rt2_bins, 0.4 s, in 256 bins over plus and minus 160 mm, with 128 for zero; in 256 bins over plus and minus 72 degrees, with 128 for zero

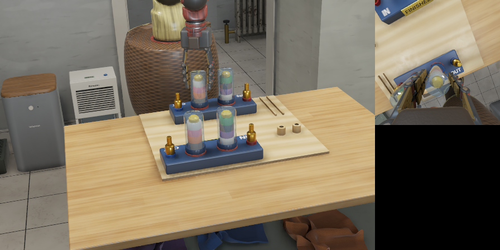R 443 -233 131, 0 -1 -100, -76 -65 0, 61. Base. Camera 1724 -1244 769, -72 54 -44, 62 78 -6

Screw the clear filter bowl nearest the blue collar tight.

0 128 128 128 128 129 211 136 128 128 128
